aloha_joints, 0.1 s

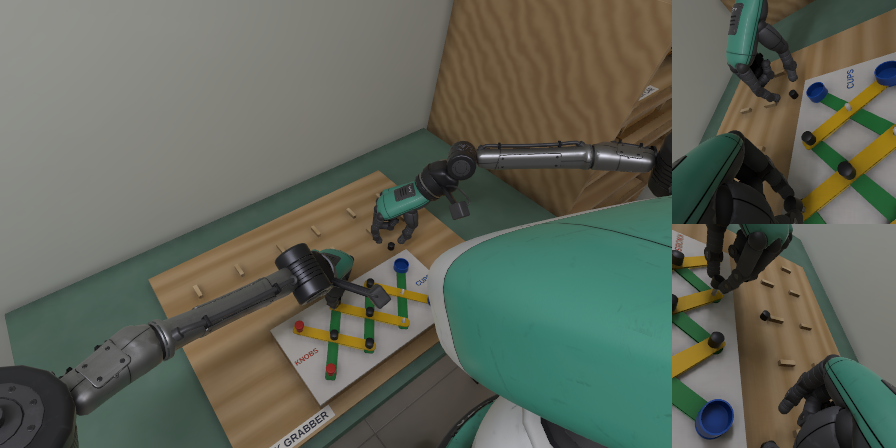R joints 122 72 -122 114 104 -41 -21, 491 -214 858, 0 0 -100, 58 81 0, 17, tips 15 24 124, 15 70 126, 7 43 74, -10 40 65, -22 39 58. L joints 118 34 -114 120 71 -39 40, 436 -35 868, 0 0 -100, -56 83 0, 3, tips 15 -33 124, 16 -57 125, 7 -45 63, -10 -43 56, -22 -42 51. Torso joints 190. Base. Camera 109 220 1502, 54 -41 -73, -59 -81 2
[2.066, 0.595, -1.991, 2.088, 1.247, -0.687, 0.704, 0.04, 0.015, -0.033, 0.124, 0.016, -0.057, 0.125, 0.007, -0.045, 0.063, -0.010, -0.043, 0.056, -0.022, -0.042, 0.051, 2.124, 1.253, -2.124, 1.986, 1.819, -0.713, -0.373, 0.18, 0.015, 0.024, 0.124, 0.015, 0.070, 0.126, 0.007, 0.043, 0.074, -0.010, 0.040, 0.065, -0.022, 0.039, 0.058, 0.190, 0.000, 0.000, 0.000]

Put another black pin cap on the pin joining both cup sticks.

[2.053, 0.597, -1.982, 2.084, 1.244, -0.691, 0.697, 0.00, 0.017, -0.042, 0.121, 0.017, -0.048, 0.122, 0.007, -0.045, 0.064, -0.010, -0.043, 0.056, -0.022, -0.042, 0.051, 2.092, 1.251, -2.126, 1.932, 1.856, -0.701, -0.453, 0.18, 0.015, 0.024, 0.124, 0.015, 0.070, 0.126, 0.007, 0.043, 0.074, -0.010, 0.040, 0.066, -0.021, 0.039, 0.059, 0.191, 0.000, 0.000, 0.000]
